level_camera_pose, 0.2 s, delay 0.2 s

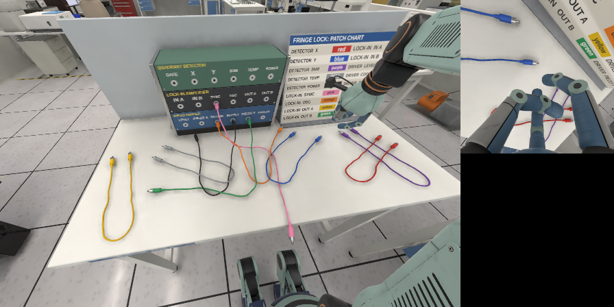R 355 317 417, 3 95 31, 93 -14 34, 26, tips 0 29 108, 15 9 146, -15 8 147. Base. Head -9 49. Camera 1276, 0 75 66, 100 0 0
R589579354503595531593486534026t500500500i500500500m500500500 B500500500 E500500

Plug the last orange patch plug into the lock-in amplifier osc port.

R582581351509596528554472579026t500500501i500500501 E499500
